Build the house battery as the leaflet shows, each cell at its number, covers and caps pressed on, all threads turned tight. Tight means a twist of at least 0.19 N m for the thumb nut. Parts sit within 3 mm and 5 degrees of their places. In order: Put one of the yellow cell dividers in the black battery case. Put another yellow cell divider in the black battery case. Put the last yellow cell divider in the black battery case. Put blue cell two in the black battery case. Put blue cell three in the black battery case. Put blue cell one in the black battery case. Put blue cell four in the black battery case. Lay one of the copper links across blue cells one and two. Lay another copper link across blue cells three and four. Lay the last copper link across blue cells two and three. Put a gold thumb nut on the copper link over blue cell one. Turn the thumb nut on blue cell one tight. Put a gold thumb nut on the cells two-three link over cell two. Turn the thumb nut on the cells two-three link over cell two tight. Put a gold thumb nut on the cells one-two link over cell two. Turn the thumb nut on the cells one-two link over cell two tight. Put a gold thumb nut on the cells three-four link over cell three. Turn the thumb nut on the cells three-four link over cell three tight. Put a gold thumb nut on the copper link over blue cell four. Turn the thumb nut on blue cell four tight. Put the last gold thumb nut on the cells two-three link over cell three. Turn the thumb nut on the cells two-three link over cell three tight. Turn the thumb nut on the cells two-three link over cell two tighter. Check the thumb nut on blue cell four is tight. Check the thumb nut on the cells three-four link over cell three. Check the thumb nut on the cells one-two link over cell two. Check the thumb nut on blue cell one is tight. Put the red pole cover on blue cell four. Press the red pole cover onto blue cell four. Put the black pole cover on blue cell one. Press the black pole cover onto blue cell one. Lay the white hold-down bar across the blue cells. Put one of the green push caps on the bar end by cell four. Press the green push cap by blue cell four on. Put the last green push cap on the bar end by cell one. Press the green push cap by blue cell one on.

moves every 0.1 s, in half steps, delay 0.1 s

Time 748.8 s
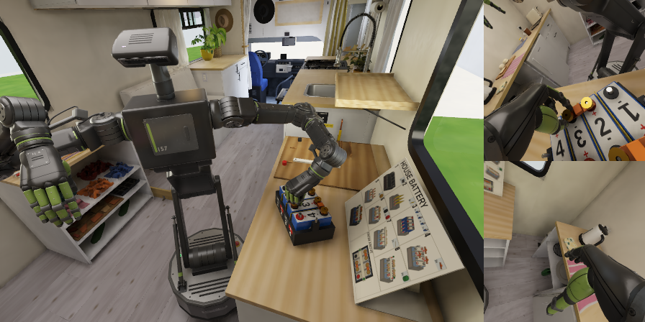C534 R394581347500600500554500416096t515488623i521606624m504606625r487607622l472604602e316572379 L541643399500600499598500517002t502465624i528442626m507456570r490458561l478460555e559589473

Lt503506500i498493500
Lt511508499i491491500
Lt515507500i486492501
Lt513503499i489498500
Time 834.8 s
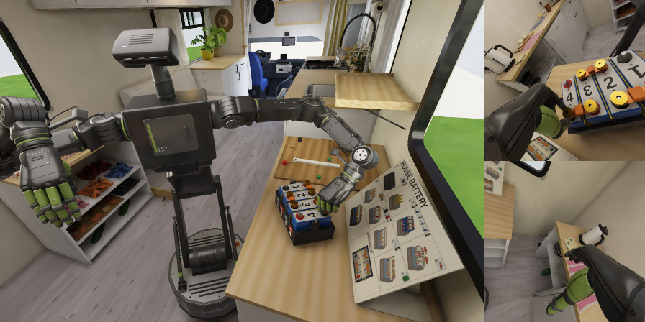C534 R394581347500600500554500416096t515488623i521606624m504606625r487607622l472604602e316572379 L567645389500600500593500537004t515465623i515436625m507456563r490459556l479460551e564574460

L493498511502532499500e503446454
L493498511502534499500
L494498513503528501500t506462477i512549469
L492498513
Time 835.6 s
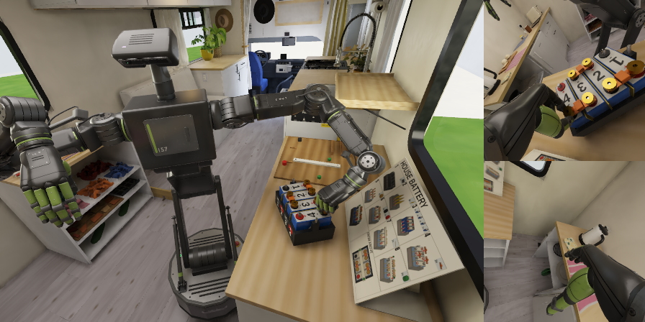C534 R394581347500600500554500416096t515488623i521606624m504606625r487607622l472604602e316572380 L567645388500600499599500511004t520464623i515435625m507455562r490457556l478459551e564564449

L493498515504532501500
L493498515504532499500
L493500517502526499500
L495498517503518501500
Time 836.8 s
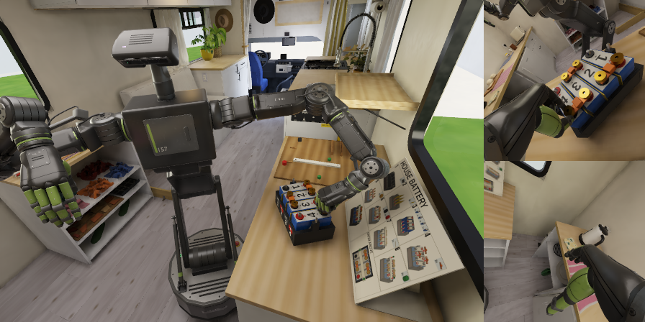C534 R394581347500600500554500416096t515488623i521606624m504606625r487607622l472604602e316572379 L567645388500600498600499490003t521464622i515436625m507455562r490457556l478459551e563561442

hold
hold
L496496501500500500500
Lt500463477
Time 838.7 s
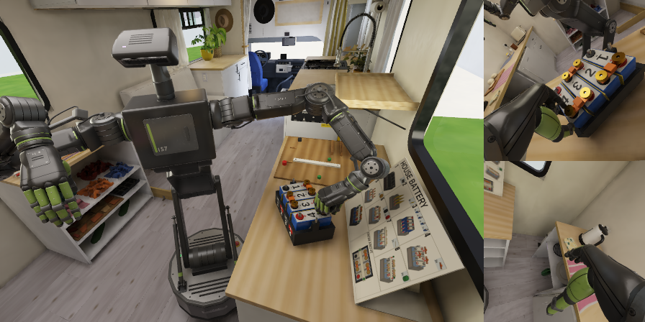C534 R394581347500600500554500416096t515488623i521606624m504606625r487607622l472604602e317572379 L566644387500600497600500491020t515477624i515429625m506457573r490460565l478461558e563561441

L498492505
L496482508501502497500r500500501
L495470508501504497500
L496460506
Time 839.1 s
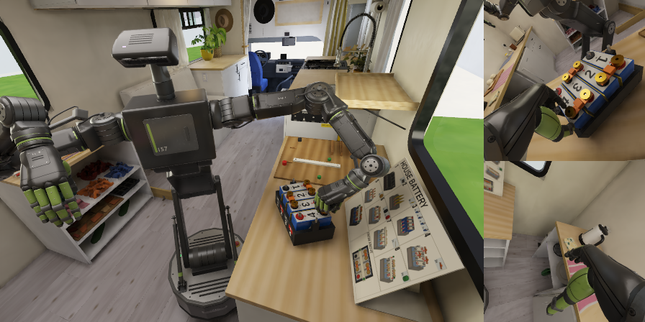C534 R394581347500600500554500416096t515488623i521606624m504606625r487607622l472604602e317572379 L566641388501600498599499489020t515477624i515429625m506456574r490460566l478461559e563561443

L497468503
hold
L498496501
hold
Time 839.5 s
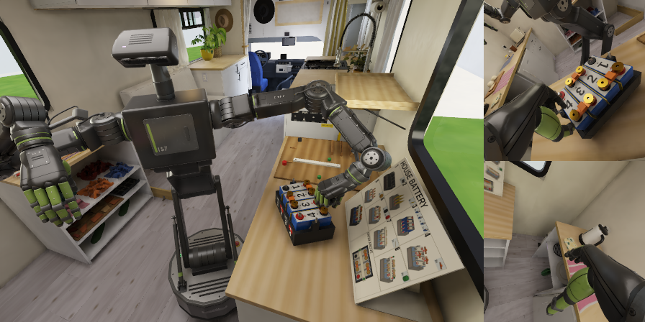C534 R394581347500600500554500416096t515488623i521606624m504606625r487607622l472604602e317572379 L566637388501600498599499489020t515477624i515429625m506456574r490460566l479461559e563560445

hold
hold
L497502510500484500500
L497506514501468502500
L496508512501462502500
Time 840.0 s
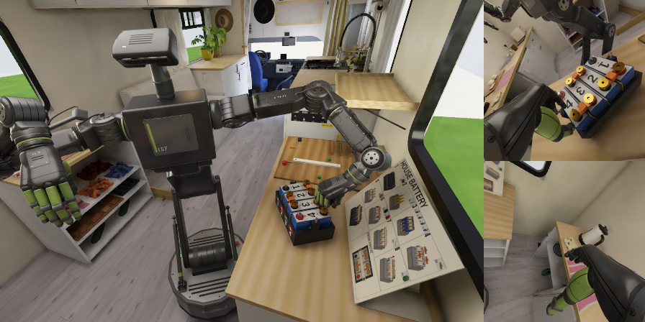C534 R394581347500600500554500416096t515488623i521606624m504606625r487607622l472604602e317572379 L566638389501600498600499497020t515477624i515429625m506456574r490460566l479461559e564563450

L498504505502462499500
L498504501502462499500
L498506501500464500500
L496512501500464500500
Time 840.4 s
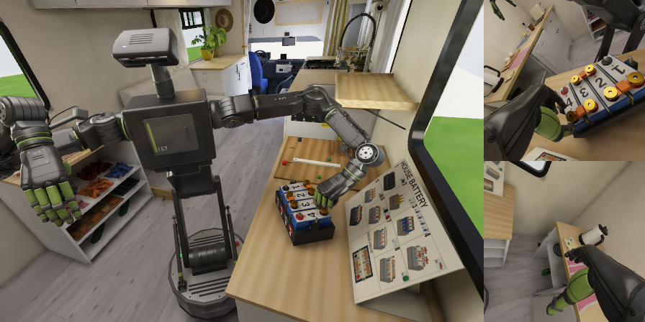C534 R394581347500600500554500416096t515488623i521606624m504606625r487607622l472604602e317572379 L566640390501600500597499523020t515477624i515429625m506456574r490460566l479461559e564570457

L497518503500462500500
L499516503500462500500
L499512503500466500500
L498506501502478499500
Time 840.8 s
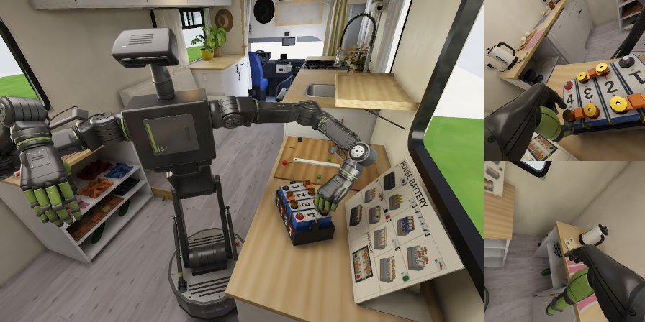C534 R394581347500600500554500416096t515488623i521606624m504606625r487607622l472604602e317572379 L566644390500600500587500549020t515477624i515429625m506456574r490460566l479461559e561585467

hold
L498496501500500500500
hold
Lt500495500i500504500
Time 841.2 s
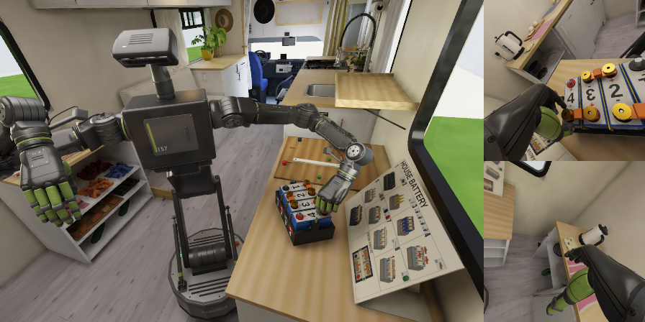C534 R394581347500600500554500416096t515488623i521606624m504606625r487607622l472604602e317572379 L566645390500600501582499557020t515477624i515429625m506456574r490460566l479461559e560588469

hold
Lt500495500i500505500
L498496501t500496500i500505500
Lt500496500i500505500
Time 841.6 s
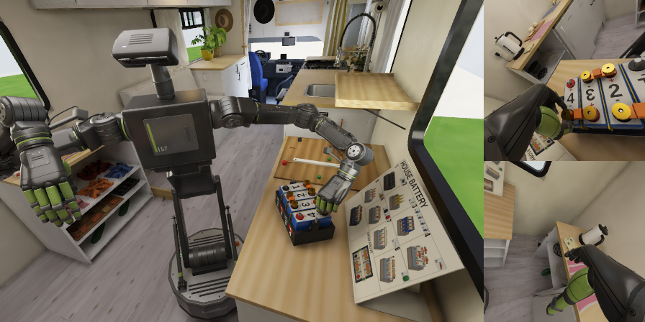C534 R394581347500600500554500416096t515488623i521606624m504606625r487607622l472604602e317572379 L566645390500600501582499557013t515472624i515433625m506456574r490460566l479461559e560588469

Lt499496500i500505500
Lt500498500i500500499
Lt501483494i503518494m500500499r500500499l500500499
Lt504465484i507535483m500500497r500500497l501500497
Lt507454473i510545472
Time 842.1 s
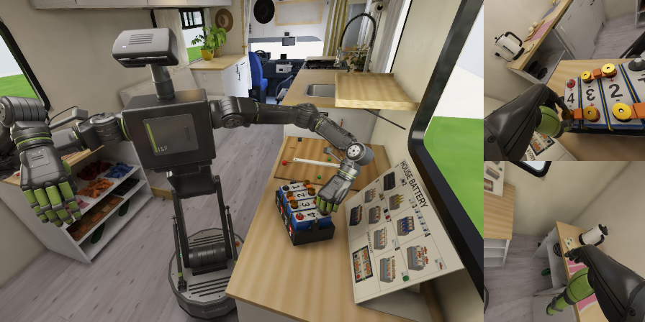C534 R394581347500600500554500416096t515488623i521606624m504606625r487607622l472604602e317572379 L566645390500600501582499557008t515468624i515436625m506456574r490460565l478461559e560588469

Lm500500497r500500497
Li510545472m500500497r500500497l501500498
Lt506457474m500500497l500500498
Lm500500497r500500497l500500498
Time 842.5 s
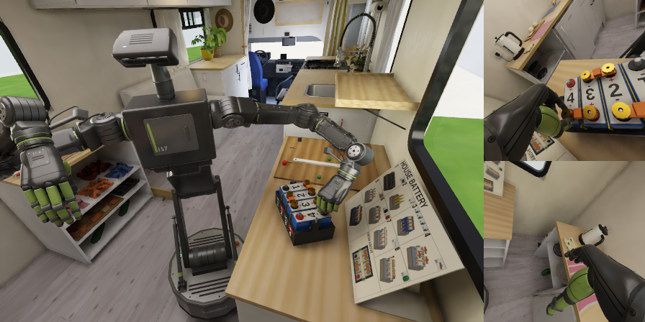C534 R394581347500600500554500416096t515488623i521606624m504606625r487607622l472604602e317572379 L566645390500600501582499557006t516466624i515435625m506456569r490460561l479461556e560588469

Lm500500497r500500497l500500498
L496496501500502500500
L496496501500512500500m500500497r500499498l500499498e507476489
L496498501500524500500
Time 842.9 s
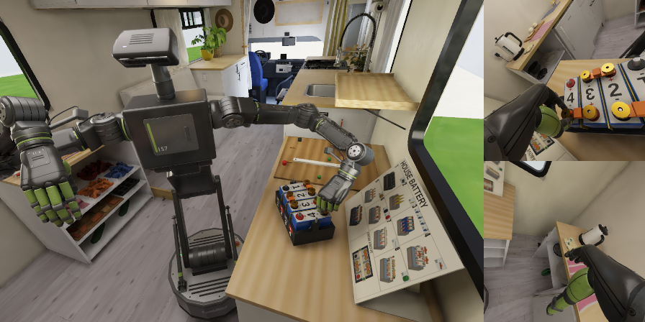C534 R394581347500600500554500416096t515488623i521606624m504606625r487607622l472604602e316572379 L566645390500600501584500554005t516466623i515435625m506456566r490460558l479460553e561586468

L496498501500532500500
L497498503500532500500t504458475i511547471m500499498r499499499l500499499
L496498506500532500500
L496498506502532499500
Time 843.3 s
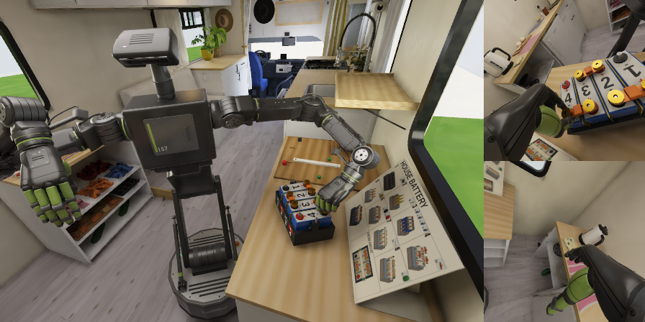C534 R394581347500600500554500416096t515488623i521606624m504606625r487607622l472604602e316572379 L566645390500600500594500533006t520465623i515435625m506455563r490459557l478459552e564572459

L496498506502532499500t500459476r500499499l500499499
L494498506500530500500
L495498508500520500500
Lt495460476i510548470r500499499
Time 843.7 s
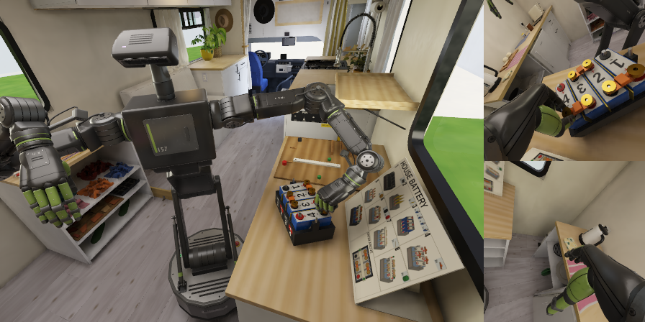C534 R394581347500600500554500416096t515488623i521606624m504606625r487607622l472604602e316572379 L566645389500600500599500516005t524464623i515434625m506455563r490458556l478458551e564563451

hold
hold
L497496503500500500500
Lt493461476i510549469
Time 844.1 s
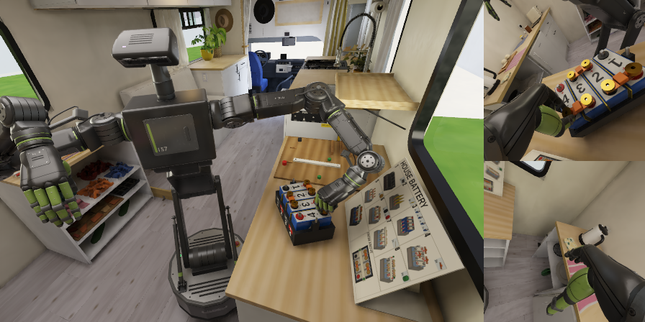C534 R394581347500600500554500416096t515488623i521606624m504606625r487607622l472604602e316572379 L567645389500600499599500516005t524464623i515434625m506455563r490457556l478458551e564563450

hold
hold
L496496501500500500500
Lt492462477i510550468
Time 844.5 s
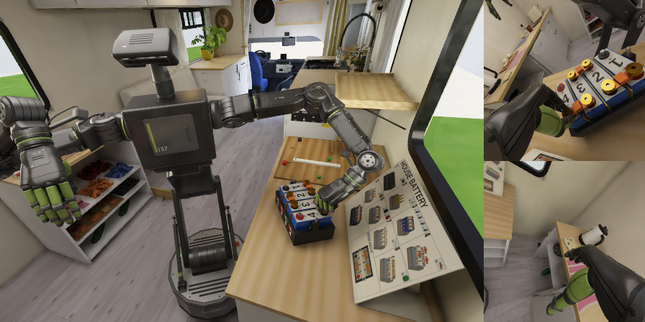C534 R394581347500600500554500416096t515488623i521606624m504606625r487607622l472604602e316572379 L567645389500600499599500516005t523464623i515434625m506455563r490457556l478458551e564563450

hold
hold
L496496501500500500500
Lt491462477
hold
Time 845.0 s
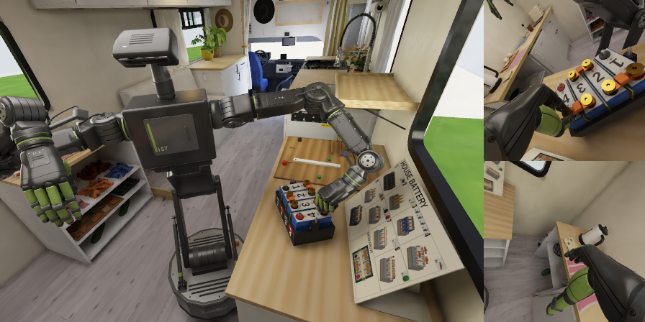C534 R394581347500600500554500416096t515488623i521606624m504606625r487607622l472604602e316572379 L567645389500600499598500517005t523464623i515434625m506455563r490457556l478458551e564563450

hold
hold
L496496501500504500500t496477490i506532487
L494498506502508499500t499498499i500503499
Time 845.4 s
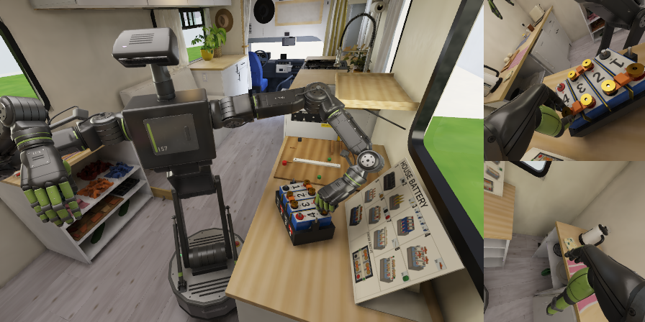C534 R394581347500600500554500416096t515488623i521606624m504606625r487607622l472604602e316572379 L567645389500600499598500518005t522464623i515433625m506455563r490457556l478458551e564563450

L493498509504508499500t500502500i500498500
Lt499503500i500495500
Lt498509500i500493500m500501502r500501502l500501501
Lt495511500i500493500m500501506r500501504l500502504
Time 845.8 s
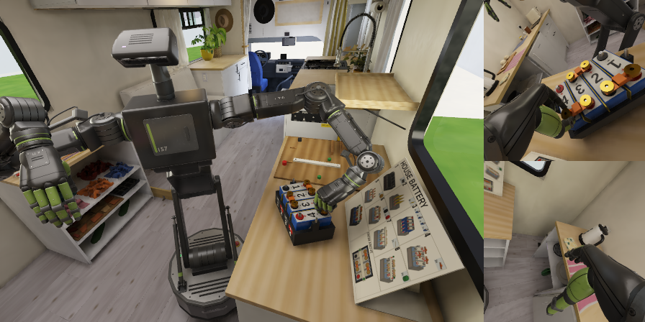C534 R394581347500600500554500416096t515488623i521606624m504606625r487607622l472604602e316572379 L566645390500600501599500514011t522468623i515430625m506455563r490457556l478458551e564563449

Lt494509501i500499501r500502507l501503504
Lt495504501i500502501m500500506l501501505
Li500503500m500500506r500500503
Lm500500502r500500502l500500503
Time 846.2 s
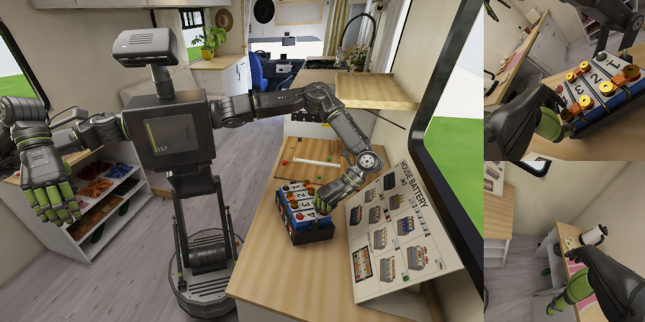C534 R394581347500600500554500416096t515488623i521606624m504606625r487607622l472604602e317572379 L566645390500600501599500514022t516478624i515427626m506456570r490459562l479461556e564563449

Lm500500502r500500502
Lm500500502r500500502l500500502
L499492503r500500502
L499484503l501500501
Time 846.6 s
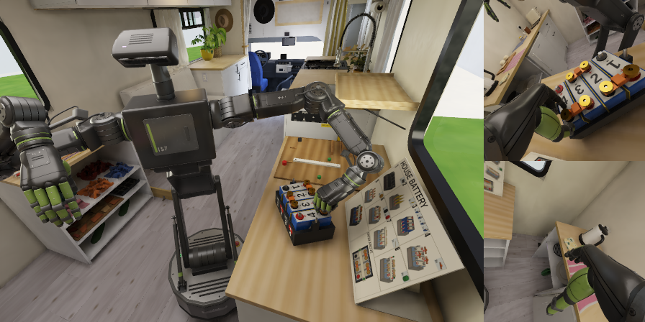C534 R394581347500600500554500416096t515488623i521606624m504606625r487607622l472604602e317572379 L566644390500600501599500514021t515478624i515428625m507456574r490459565l478460559e564563449

L496468501
L496448501
L499446503
L499470503
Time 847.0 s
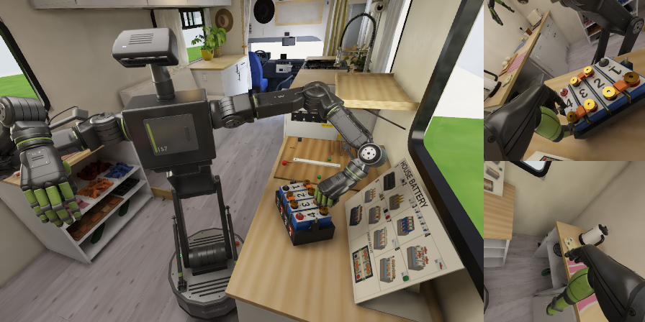C534 R394581347500600500554500416096t515488623i521606624m504606625r487607622l472604602e317572379 L566636390500600500599500514021t515478624i515428625m507456574r490459566l479461559e564563454

hold
hold
hold
hold
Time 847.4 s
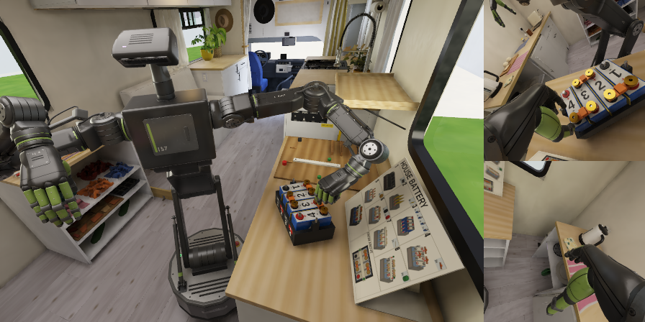C534 R394581347500600500554500416096t515488623i521606624m504606625r487607622l472604602e317572379 L566635390500600501599500514021t515478624i515428625m507456574r490459566l479461559e564563454

L497472503t500497500i501502500
L496448506t500492499i501507499m500500499r500500499l500500499
L495440515t500497500i501503500m499500500r500501500l500501500
L491456527t499502500i499499500m500500501l500500501e498602541
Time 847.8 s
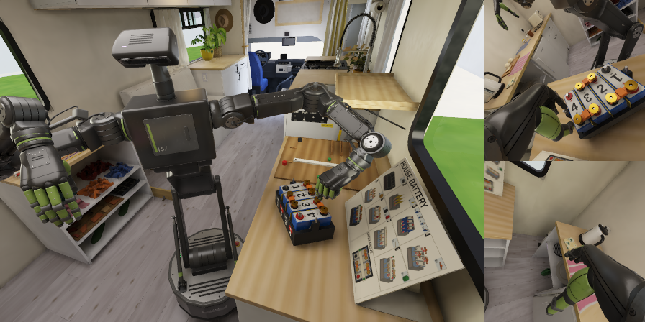C534 R394581347500600500554500416096t515488623i521606624m504606625r487607622l472604602e317572379 L566628391500600500599500514015t516474624i516432625m507456573r490459565l479461559e564564456

L488504538m500500501r500500501l500500501e488636538
L491550550500496500500e477624542
L491562550t500501500e475588541
L492548541501498497500e481548535
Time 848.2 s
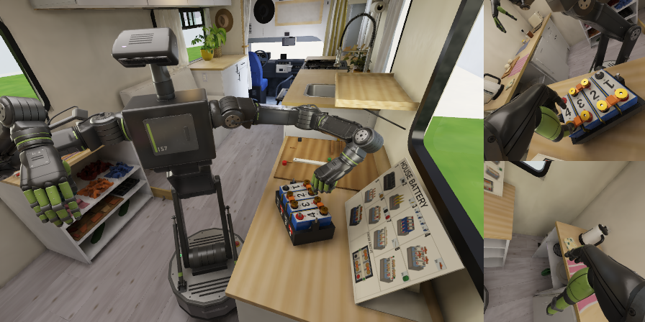C534 R394581347500600500554500416096t515488623i521606624m504606625r487607622l472604602e317572379 L563633400499600500599501516019t515477624i515430625m506456574r490460566l479461560e560593467

L493524522e490516520
Le498502505
L498498501500500500500
hold
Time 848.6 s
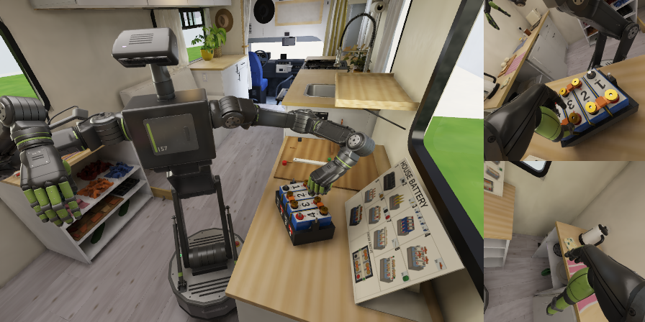C534 R394581347500600500554500416096t515488623i521606624m504606625r487607622l472604602e317572379 L563637403500600500599500516019t515477624i515430625m506456574r490460566l479461560e558595469

L498500501500498500500
L498512501500484500500
L501526502500468500500
L501528502500462500500
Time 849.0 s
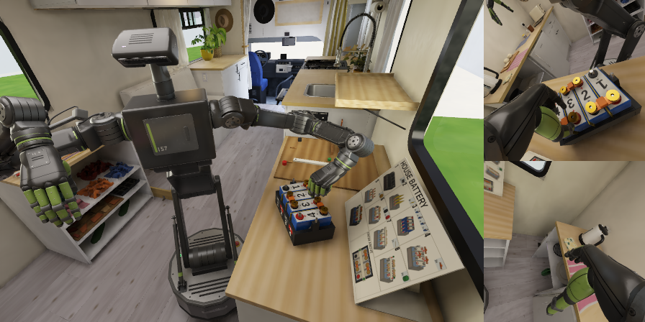C534 R394581347500600500554500416096t515488623i521606624m504606625r487607622l472604602e317572379 L563640403500600501596500528019t515477624i515430625m506456574r490460566l479461560e557599471

L498522501500462500500
L498518501500460500500e479528529
L498512501500462500500e479522529
L499506503499478498500
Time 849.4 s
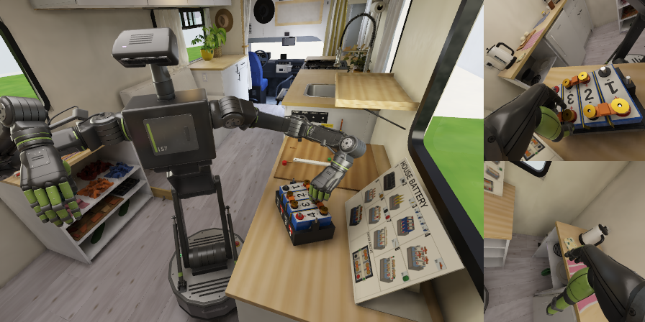C534 R394581347500600500554500416096t515488623i521606624m504606625r487607622l472604602e317572379 L563645403499600501584500555019t515477624i515430625m506456574r490460566l479461560e552605477

hold
L498498501
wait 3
Lt500495500i500504500
hold
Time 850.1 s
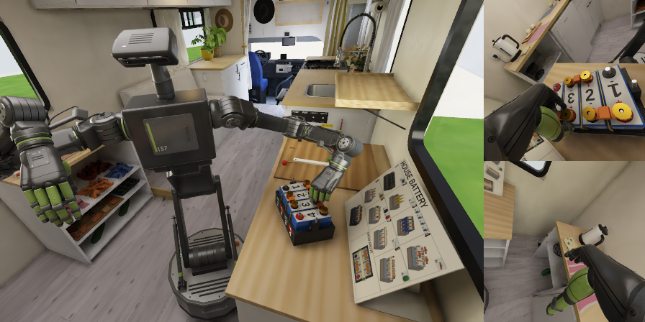C534 R394581347500600500554500416096t515488623i521606624m504606625r487607622l472604602e316572379 L563645403500600501582499557019t515477624i515430625m506456574r490460566l479461560e551606478

Lt500495500i500504500
Lt500496500i500504500
Lt500496500i500504500
Lt500496500i500502500
Lt501492498i502509498r500500499
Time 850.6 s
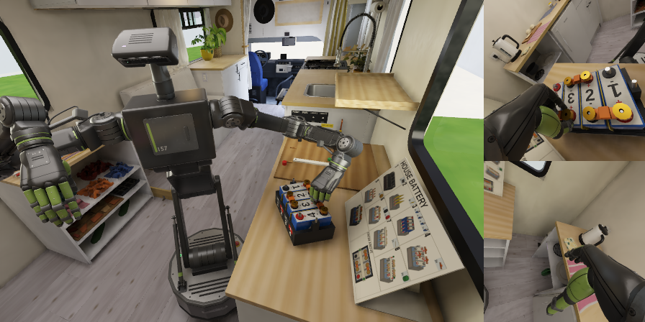C534 R394581347500600500554500416096t515488623i521606624m504606625r487607622l472604602e316572379 L563645403500600501582499557010t515471625i515434626m506457574r490460566l479461560e551606478

Lt503473489i505527489m500500497r500500497l500500498
Lt505458478i508541477l501500497
Lt507455473i508544472m500500497r500500497
Lm500500497r500500497l501499497
Lt508456474m500500497r500500497
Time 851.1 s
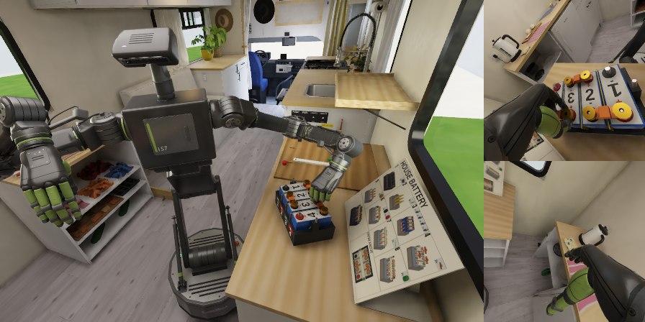C534 R394581347500600500554500416096t515488623i521606624m504606625r487607622l472604602e317572379 L563645403500600501582499557006t514467624i516436625m506456571r490460563l479461557e551606478

Li509545472m500500497r500500497l500500498
Lm500500497r500500497l500500498
hold
L496496499500506500500m500500497r500499497l500499498
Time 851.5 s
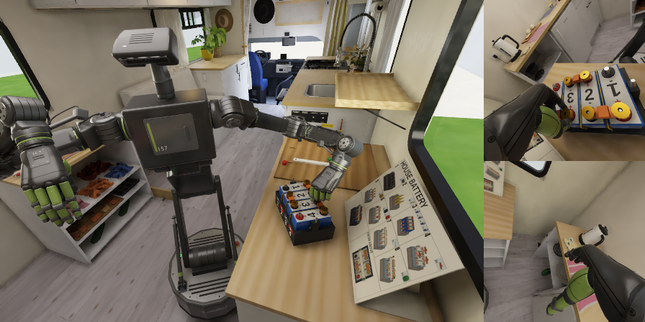C534 R394581347500600500554500416096t515488623i521606624m504606625r487607622l472604602e317572379 L564645403500600501582499557006t513467623i516435625m507456568r490460560l479460554e551606478

L498496501500518500500
L498496501500528500500t509457475m500500497l500499498
L498496501500530500500
L498496501500530500500t507458475m500499498r499499499l500499499
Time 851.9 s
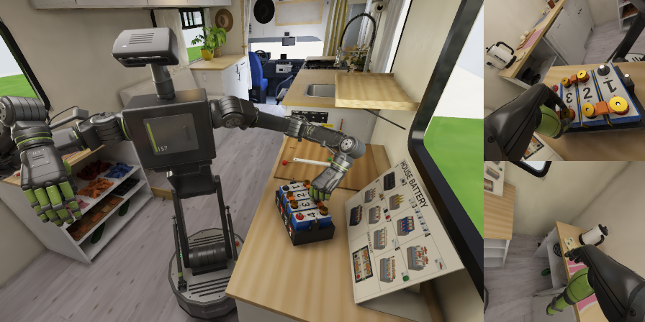C534 R394581347500600500554500416096t515488623i521606624m504606625r487607622l472604602e316572379 L564645403500600501590500544006t516466623i515435625m507456564r491459557l479459552e554603474

L497496503500532500500
L497496503500532500500
L498496505500532500500
L496496506500524500500
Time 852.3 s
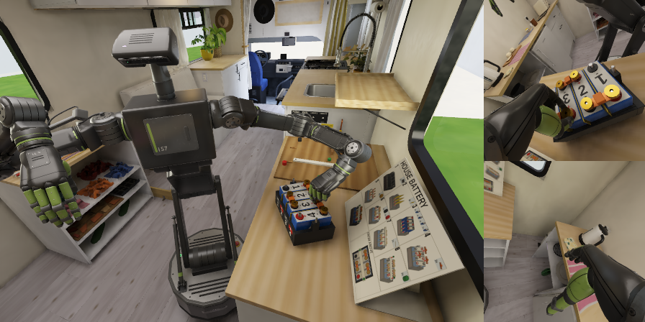C534 R394581347500600500554500416096t515488623i521606624m504606625r487607622l472604602e316572379 L564645403500600500598500522005t520465623i515435625m507455563r490458556l478458551e557598470

Lt500460476r500499500
L496496508502504499500
hold
hold
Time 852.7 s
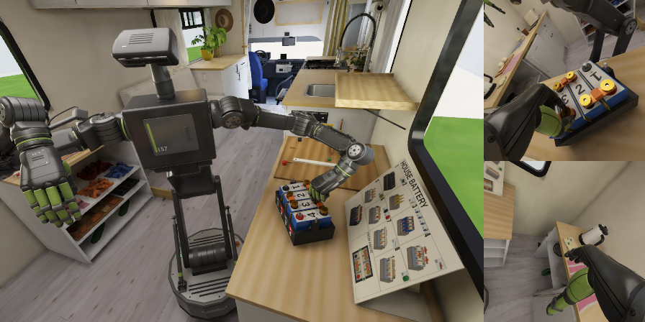C534 R394581347500600500554500416096t515488623i521606624m504606625r487607622l472604602e316572379 L564645403500600500599500514005t521465623i515434625m507455563r490458556l478458551e558597469

L496496508500514500500
L496496508500526500500t498460477i510547471e514470484
L496496506502532499500e518450481
L496498506502532499500e519444476
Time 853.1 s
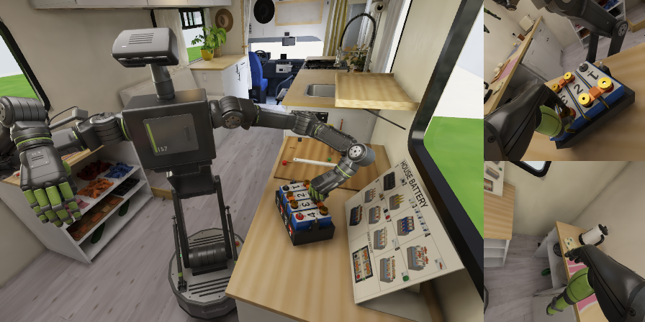C534 R394581347500600500554500416096t515488623i521606624m504606625r487607622l472604602e316572379 L564645403500600499600500505005t521465623i515434625m507455563r490457556l478458551e559595467

L496498508502532499500
L497496510502532499500
L497496510502532499500t497461477i510548470
L497496503500498500500e500502500
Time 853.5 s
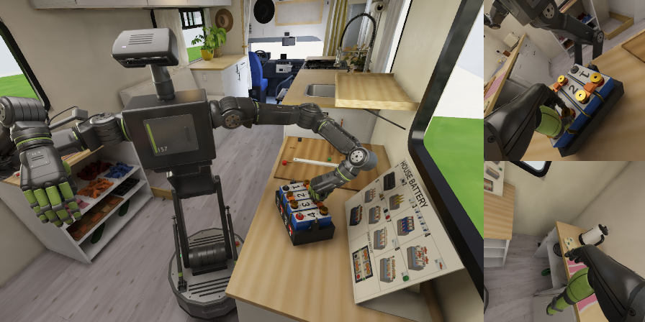C534 R394581347500600500554500416096t515488623i521606624m504606625r487607622l472604602e316572379 L564645402500600500598500479005t521465623i515434625m507455563r490457556l478458551e562585461

hold
hold
hold
hold
